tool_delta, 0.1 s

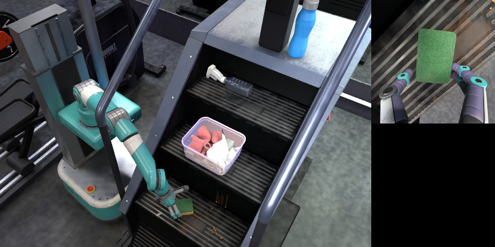R -47 1228 644, 28 96 3, 27 -5 -96, 70, tips 0 -45 123, 10 39 123, -10 39 123. Camera 1252, 0 74 67, 100 0 0

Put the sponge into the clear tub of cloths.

R500500500500500500484t500513500i500502500m500491500
